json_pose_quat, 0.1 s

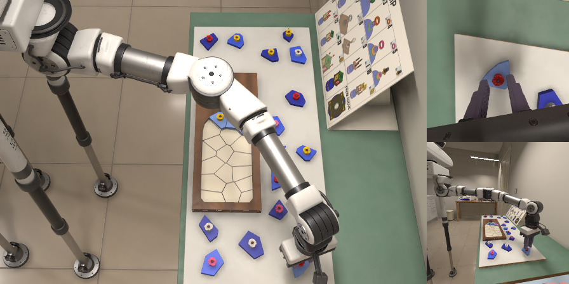R 833 -324 53, 0 0 -100, -89 -46 0, 28. Base. Camera 680 -727 1246, -6 50 -86, 99 11 0
{"arm": {"position": [0.833, -0.324, 0.053], "rotation": [0.002, -0.854, 0.520, -0.001], "gripper": 0.028}, "base": [0.000, 0.000, 0.000]}

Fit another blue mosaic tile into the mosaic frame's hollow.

{"arm": {"position": [0.832, -0.323, 0.043]}}
